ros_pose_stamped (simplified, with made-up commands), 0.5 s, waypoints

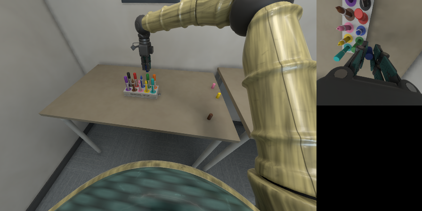R 805 191 177, 0 0 -100, 100 -7 0, 18. Base. Camera 129 12 518, 68 10 -72, 14 -99 0
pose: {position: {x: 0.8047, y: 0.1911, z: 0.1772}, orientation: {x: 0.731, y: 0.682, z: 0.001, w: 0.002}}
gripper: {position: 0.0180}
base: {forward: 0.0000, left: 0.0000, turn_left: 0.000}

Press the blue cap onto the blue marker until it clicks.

pose: {position: {x: 0.7625, y: 0.2265, z: 0.1779}, orientation: {x: 0.710, y: 0.704, z: -0.001, w: 0.000}}
gripper: {position: 0.0005}
base: {forward: -0.0001, left: 0.0000, turn_left: 0.000}
